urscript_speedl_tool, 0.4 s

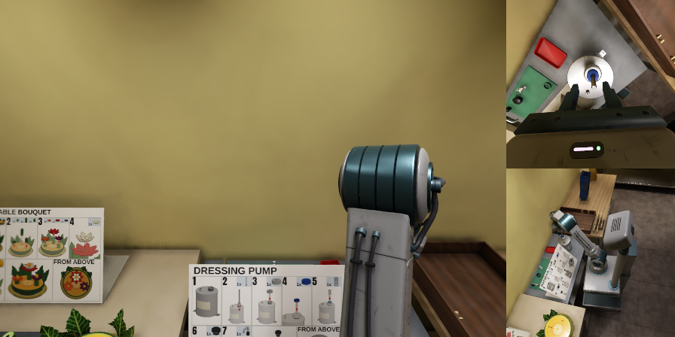R 385 572 484, 0 100 0, 74 0 -68, 45. Base. Camera 814, 0 48 88, 100 0 0

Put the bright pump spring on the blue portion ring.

speedl(in_tool([-0.076, -0.121, -0.130, 0.00, 0.01, -0.28]), a=5)
rq_move(151)
set_base([0.000, 0.000, 0.000])
